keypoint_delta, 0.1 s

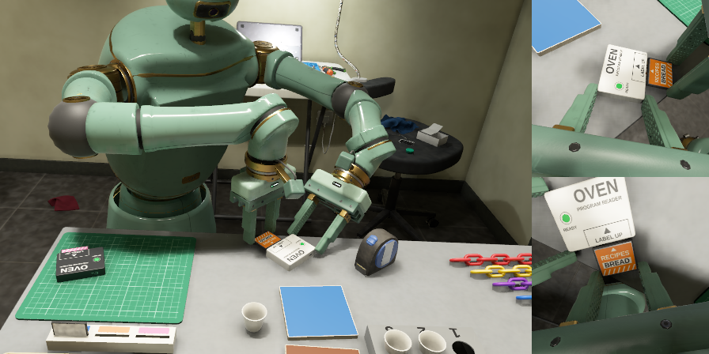R 24 480 666, 0 100 0, -71 0 -71, 42. L 109 483 656, -54 64 -55, -71 1 70, 54. Camera 500, 3 49 87, 100 -7 0

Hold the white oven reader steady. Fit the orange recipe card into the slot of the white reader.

R502500498493500493508500507 L500500500507500493493500507
